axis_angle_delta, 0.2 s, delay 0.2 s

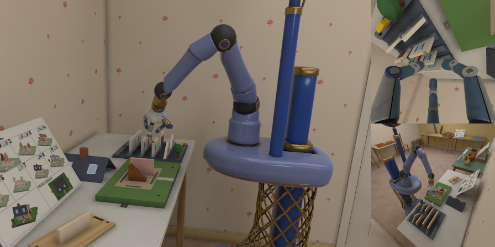R 485 -21 145, 30 -47 -83, 87 48 5, 42, tips 0 -29 147, 25 14 147, -25 15 147. Base. Camera 157 1310 522, 12 -96 -24, -99 -14 5

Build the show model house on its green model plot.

position: 0.3 -5.4 -1.9; rotation: -0.14 0.04 -0.99 17.3; gripper: 4.1; thumb: 0.0 0.0 0.0; index: 0.0 0.0 0.0; middle: 0.0 0.0 0.0
base: 0.0 0.0 0.0
